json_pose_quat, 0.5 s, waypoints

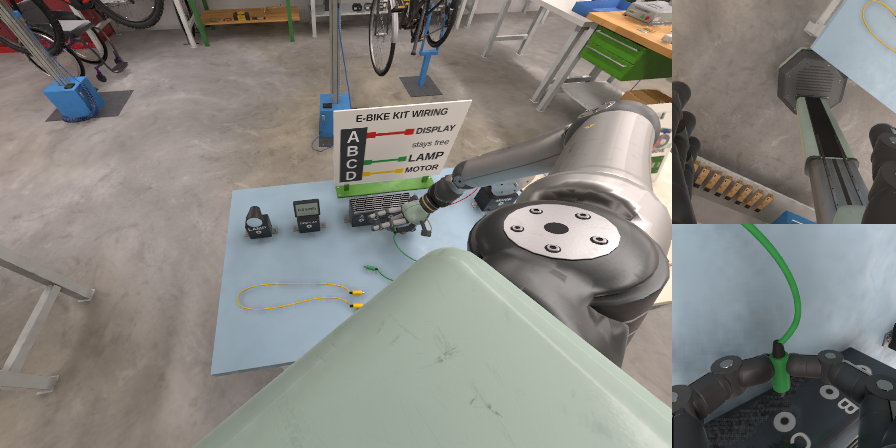R 383 -509 32, 30 48 -82, 39 73 57, 6, tips 0 -15 128, 23 103 129, 0 8 130, -23 103 129. L 382 249 518, 0 0 -100, 0 -100 0, 126, tips 0 76 145, 23 -74 147, 0 -74 147, -23 -74 147. Base. Head -38 54. Camera 111 -47 762, 46 -37 -81, -62 -78 0
{"right": {"position": [0.383, -0.509, 0.032], "rotation": [0.088, 0.236, 0.925, 0.284], "gripper": 0.006, "thumb": [0.000, -0.015, 0.128], "index": [0.023, 0.103, 0.129], "middle": [0.000, 0.008, 0.130], "ring": [-0.023, 0.103, 0.129]}, "left": {"position": [0.382, 0.249, 0.518], "rotation": [0.001, -1.000, -0.001, 0.001], "gripper": 0.126, "thumb": [0.000, 0.076, 0.145], "index": [0.023, -0.074, 0.147], "middle": [0.000, -0.074, 0.147], "ring": [-0.023, -0.074, 0.147]}, "base": [0.000, 0.000, 0.000], "head": [-0.671, 0.941]}

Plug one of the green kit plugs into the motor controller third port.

{"right": {"position": [0.392, -0.516, 0.035], "rotation": [0.074, 0.236, 0.925, 0.290], "gripper": 0.000, "thumb": [0.000, -0.002, 0.121], "middle": [0.000, -0.014, 0.115]}}
